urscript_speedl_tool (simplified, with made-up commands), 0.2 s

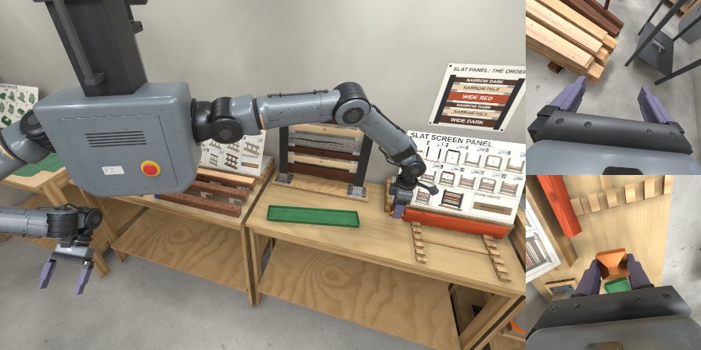R 485 726 750, -1 100 0, -34 0 -94, 46. L -624 709 447, -19 59 -79, -97 -22 7, 94. Base. Camera 840, -2 58 81, 100 4 0

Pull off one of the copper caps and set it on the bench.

right: speedl(in_tool([0.051, 0.074, 0.218, 0.00, 0.00, 0.00]), a=5)
right: rq_move(152)
left: speedl(in_tool([0.000, 0.000, 0.000, 0.00, 0.00, 0.00]), a=5)
left: rq_move(0)
set_base([0.000, 0.000, 0.00])
